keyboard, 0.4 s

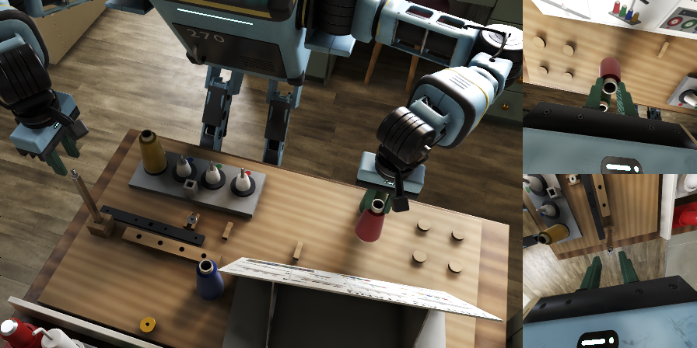R -350 700 530, 1 100 0, -31 0 -95, 32. L 230 811 507, -2 100 0, -96 -1 28, 25. Base. Camera 966, 0 81 58, 100 0 0

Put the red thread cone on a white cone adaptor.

L> a77 r25 w36 x25
